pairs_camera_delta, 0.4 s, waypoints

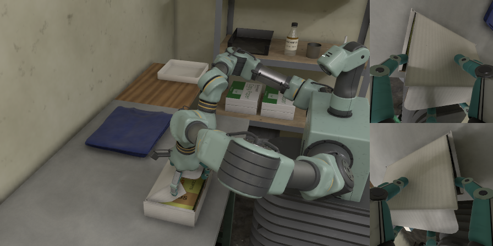R 35 100 1169, -22 94 25, 89 9 45, 104, tips 0 -60 147, 52 29 146, -52 29 147. L -3 161 1062, -5 65 76, -56 -65 52, 104, tips 0 60 147, 52 -30 147, -52 -30 147. Base. Camera 1657, 1 -87 -50

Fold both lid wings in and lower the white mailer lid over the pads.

R: position x=+2 y=+4 z=+0 rotation rx=-0.4 ry=-0.7 rz=-0.3 grip=-4 thumb thumb_x=+0 thumb_y=+0 thumb_z=+0 index index_x=-6 index_y=-2 index_z=+0 middle middle_x=+0 middle_y=+0 middle_z=-1 | L: position x=+4 y=+3 z=+2 rotation rx=+0.2 ry=+0.5 rz=+0.0 grip=-15 thumb thumb_x=+0 thumb_y=+0 thumb_z=+0 index index_x=-5 index_y=+3 index_z=+0 middle middle_x=+1 middle_y=-1 middle_z=+0 | base forward=+0 left=+0 turn_left=+0.0
